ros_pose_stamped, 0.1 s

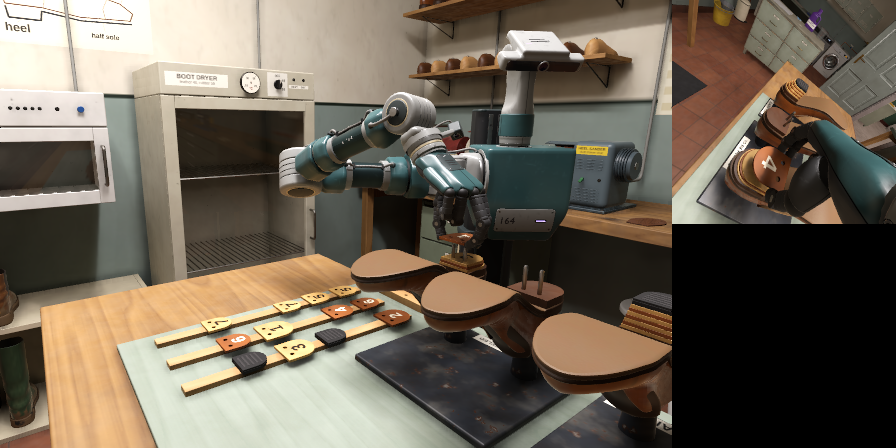R 411 -214 1026, 1 2 -100, 80 60 2, 49, tips 15 13 124, 24 77 125, 7 77 125, -10 41 59, -21 41 54. Base. Camera 1098 -396 1208, -97 -2 -23, -3 100 1
pose: {position: {x: 0.4113, y: -0.2144, z: 1.0263}, orientation: {x: 0.448, y: 0.894, z: 0.012, w: 0.002}}
gripper: {position: 0.0485}
thumb: {thumb_x: 0.0152, thumb_y: 0.0133, thumb_z: 0.1242}
index: {index_x: 0.0239, index_y: 0.0767, index_z: 0.1252}
middle: {middle_x: 0.0067, middle_y: 0.0769, middle_z: 0.1251}
ring: {ring_x: -0.0098, ring_y: 0.0415, ring_z: 0.0591}
little: {little_x: -0.0213, little_y: 0.0408, little_z: 0.0536}
base: {forward: 0.0000, left: 0.0000, turn_left: 0.000}

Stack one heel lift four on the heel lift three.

pose: {position: {x: 0.4119, y: -0.2090, z: 1.0227}, orientation: {x: 0.449, y: 0.893, z: 0.015, w: -0.002}}
gripper: {position: 0.0335}
thumb: {thumb_x: 0.0162, thumb_y: 0.0233, thumb_z: 0.1232}
index: {index_x: 0.0229, index_y: 0.0727, index_z: 0.1242}
middle: {middle_x: 0.0057, middle_y: 0.0729, middle_z: 0.1241}
ring: {ring_x: -0.0099, ring_y: 0.0415, ring_z: 0.0587}
little: {little_x: -0.0208, little_y: 0.0408, little_z: 0.0536}
base: {forward: -0.0001, left: -0.0001, turn_left: 0.000}
